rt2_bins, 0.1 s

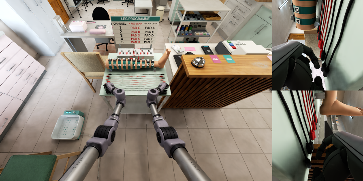R 659 -284 846, 1 -79 -61, 97 -14 20, 9, tips 15 30 108, 22 63 109, 5 44 74, -11 40 66, -27 38 59. L 663 284 843, 2 80 -60, -97 -13 -21, 8, tips 15 -30 108, 22 -63 109, 5 -43 74, -11 -40 66, -27 -37 59. Base. Head 0 60. Camera 227 0 1579, 50 0 -87, 0 -100 0

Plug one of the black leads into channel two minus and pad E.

0 127 128 125 128 128 128 232 128 128 128 128 128 128 128 128 128 128 128 128 128 128 128 127 128 125 128 128 128 235 128 128 128 128 128 128 128 128 128 128 128 128 128 128 128 128 128 128 128 128
